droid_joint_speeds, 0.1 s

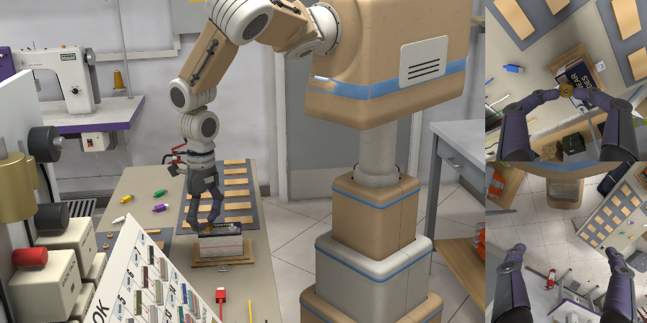R joints 149 -16 -130 51 63 106 -157, 283 30 527, 0 0 -100, 0 100 0, 126, tips 0 -74 146, 0 74 147. L joints 55 126 -108 123 -40 -5 -164, 16 565 86, 0 0 -100, 43 -90 -1, 18, tips 0 18 130, 0 -17 130. Torso joints 614. Base. Camera -804 1058 623, 75 -55 -38, -61 -79 -6

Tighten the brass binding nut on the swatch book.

[0.00, 0.00, 0.00, 0.01, 0.00, 0.00, 0.00, 0.00, 0.000, 0.000, 0.000, 0.000, 0.000, 0.000, 0.06, 0.03, -0.04, 0.01, 0.01, -0.02, 0.67, 0.84, 0.000, 0.020, 0.005, 0.000, -0.030, 0.005, 0.000, 0.000, 0.000, 0.00]
